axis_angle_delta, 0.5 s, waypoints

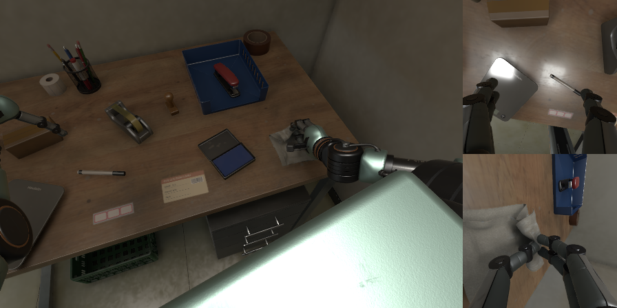R 435 -428 65, 81 -21 -54, 53 -14 84, 0, tips 0 -9 146, 12 4 146, -12 3 148. L 657 237 160, 0 0 -100, 0 -100 0, 126, tips 0 75 145, 12 -74 147, -12 -74 147. Camera 116 -35 647, 48 -26 -84, -47 -88 0

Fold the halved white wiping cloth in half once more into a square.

right position: -3.5 0.9 -2.3; rotation: -0.34 -0.94 0.02 4.5; gripper: 0.0; thumb: 0.0 1.0 -0.5; index: 0.0 -0.6 -0.3; middle: 0.0 -0.9 -0.4
left position: 0.0 0.0 0.0; rotation: -0.37 -0.93 -0.09 0.1
